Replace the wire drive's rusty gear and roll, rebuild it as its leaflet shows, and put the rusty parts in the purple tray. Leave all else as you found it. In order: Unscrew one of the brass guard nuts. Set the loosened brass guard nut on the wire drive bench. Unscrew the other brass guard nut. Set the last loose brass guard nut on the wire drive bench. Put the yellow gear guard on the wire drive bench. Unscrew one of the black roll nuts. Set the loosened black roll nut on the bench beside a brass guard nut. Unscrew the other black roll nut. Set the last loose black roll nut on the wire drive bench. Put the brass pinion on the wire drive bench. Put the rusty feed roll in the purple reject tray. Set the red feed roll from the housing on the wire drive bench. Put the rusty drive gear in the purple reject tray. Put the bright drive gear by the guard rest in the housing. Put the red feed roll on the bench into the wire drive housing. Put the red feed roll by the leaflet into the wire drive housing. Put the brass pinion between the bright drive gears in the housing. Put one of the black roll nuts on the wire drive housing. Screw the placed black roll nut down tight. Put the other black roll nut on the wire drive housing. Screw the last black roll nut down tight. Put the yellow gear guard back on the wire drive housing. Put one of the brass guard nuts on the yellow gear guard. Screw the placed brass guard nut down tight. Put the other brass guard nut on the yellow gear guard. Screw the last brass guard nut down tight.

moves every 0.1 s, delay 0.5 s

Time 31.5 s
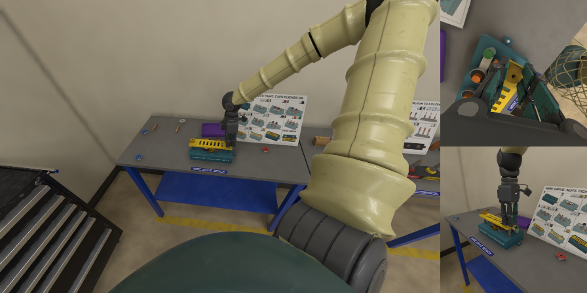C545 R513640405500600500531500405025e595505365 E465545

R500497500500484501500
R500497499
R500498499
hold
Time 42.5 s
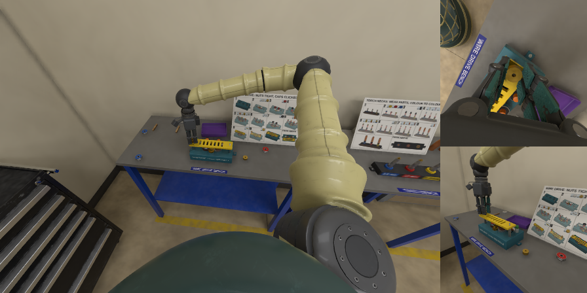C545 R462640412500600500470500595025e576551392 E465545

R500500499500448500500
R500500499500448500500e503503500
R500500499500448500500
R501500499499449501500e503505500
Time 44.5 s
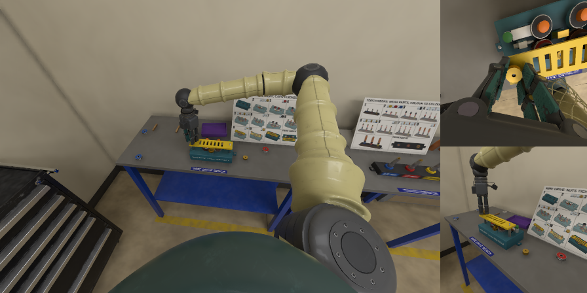C545 R462640412500600500588500453025e578557392 E465545

R501500500500449501500e501504500
R501500500499449501500
R501500500499448501515e501504500
R500500500500463500511
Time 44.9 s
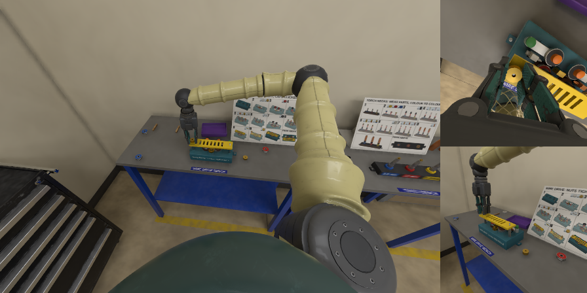C545 R462640412500600500596500529025e578558392 E465545

R500500500
R499500500500513500500
R499500499500536500500e500500500
R499499499500548500500
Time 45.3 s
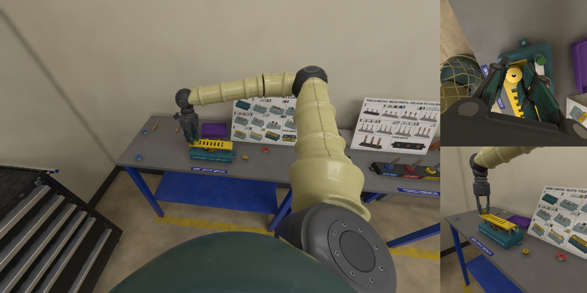C545 R462640412500600500548500588028e578559392 E465545

R499499499500552500500e500500500
R499499500500552500500
R501500500500552499500e500499500
R500499500500552499500
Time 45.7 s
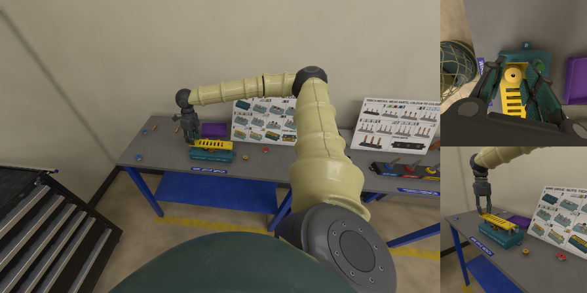C545 R462640412500600500558500582036e578559392 E465545

R500500499500552500500e499499500
R499500499501552500500
R500500499500552499500e499498500
R500499500500552499500
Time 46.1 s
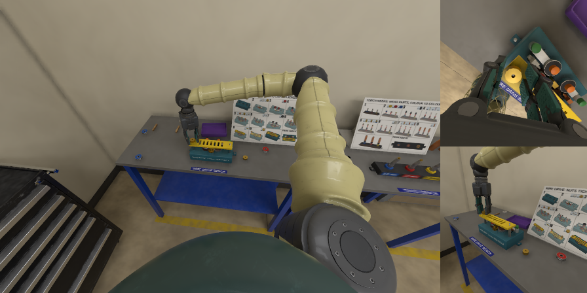C545 R462640412500600500599500516036e578558392 E465545

R500500499500552500500e499500500
R499499499500551500500
R500500499500551499500e499499500
R500499500500552499500
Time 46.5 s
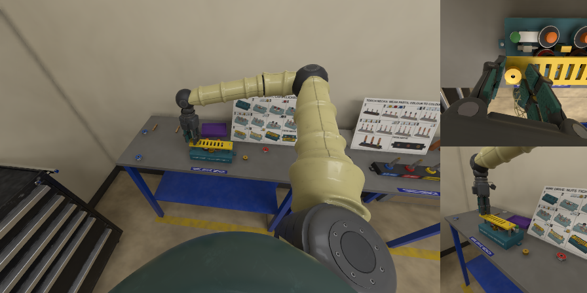C545 R462640412500600500581500442036e578557392 E465545

R500500500500553499500e499498500
R499499500501552499500
R499500499501551500500e499498500
R499499499500551500500
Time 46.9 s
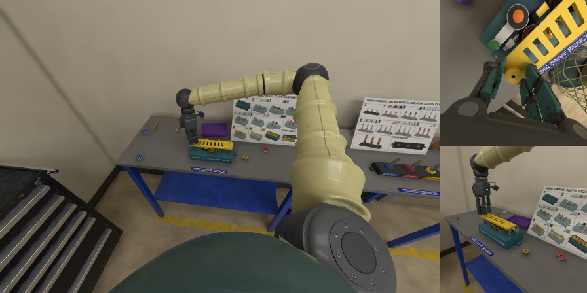C545 R462640412500600499517499401036e578556392 E465545

R500500499500552500500e499500500
R500499500500552499500
R500500500500552499500e499498500
R499499500500551500500
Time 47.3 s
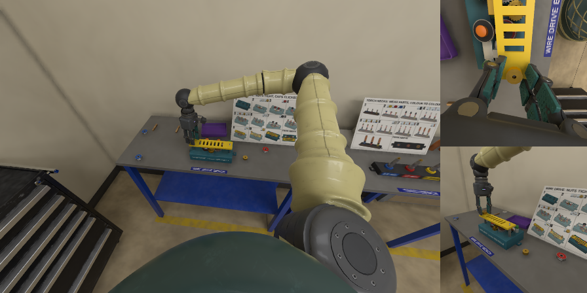C545 R462640412500600500442500419036e577555392 E465545

R500500499500541500482e499499500
R500499499500523500500
R500500499500508500500
hold
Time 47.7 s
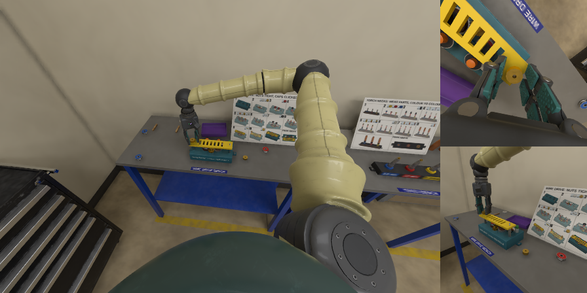C545 R463640412500600500401500484036e577554392 E465545

hold
R500500500500500499493
hold
hold
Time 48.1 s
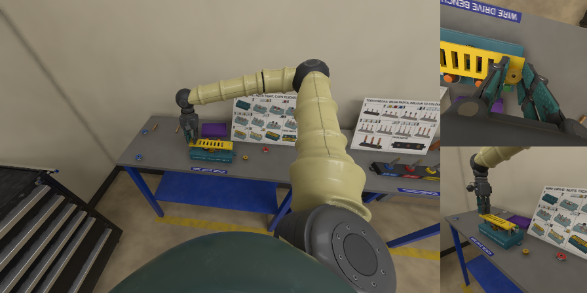C545 R462640412500600499403500524025e577553392 E465545

R501500500500479500504
R501500500500457500500e501503500
R501500500500450500500
R501500500500450500500e503503500
R500500500500449501500
R501500500500448501500e502505500
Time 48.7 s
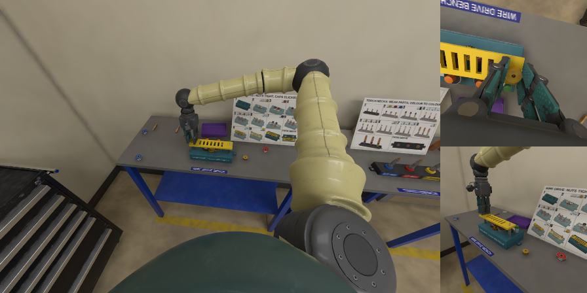C545 R462640412500600499401500512025e577553392 E465545

R501500500500449501500
R501500500500449500500e503504500
R501500500500449500500
R501500500499448500500e502503500
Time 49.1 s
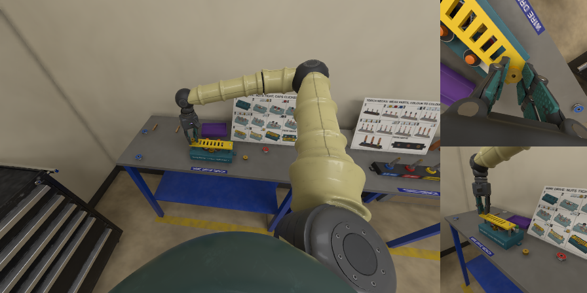C545 R462640412500600500419500441025e577554392 E465545

R501500500499449500500
R501500500499449500500e502503500
R501500500500449500500e502504500
R501500500500449500500
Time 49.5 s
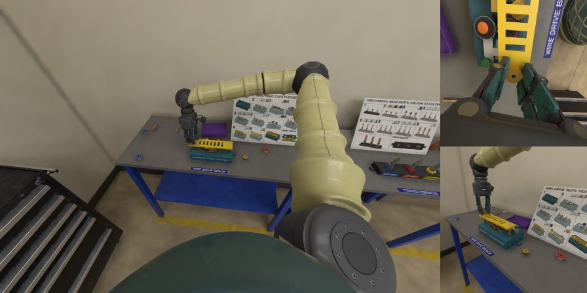C545 R462640412500600500483500402025e577555392 E465545

R501500500500449500500e502503500
R501500500500449500500
R501500500499449500500e502503500
R501500500499449500500
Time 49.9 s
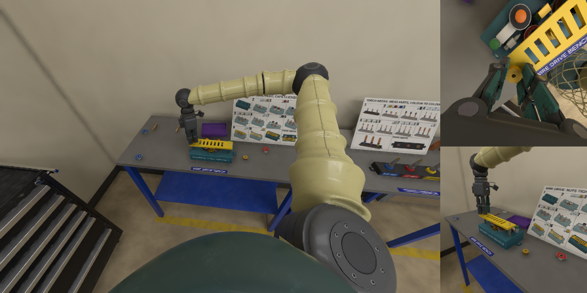C545 R462640412500600500555500417025e578556392 E465545

R501500500500449500500e502503500
R501500500500449501500
R501500500500449501500e502505500
R501500500500448500500
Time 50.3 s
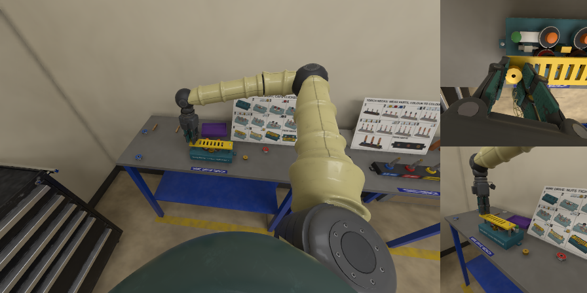C545 R462640412500600500598500478025e578557392 E465545

R501500500499449500500e501503500
R501500500499451500514
R501500500499468500511
R501500500500490500500
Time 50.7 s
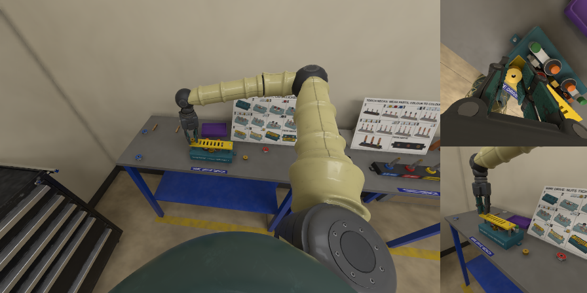C545 R462640412500600500586500551025e578558392 E465545

R500500500500517500500e502503500
R499499499500539500500
R498500499500550500500e500498500
R498500499500552500500e500499500
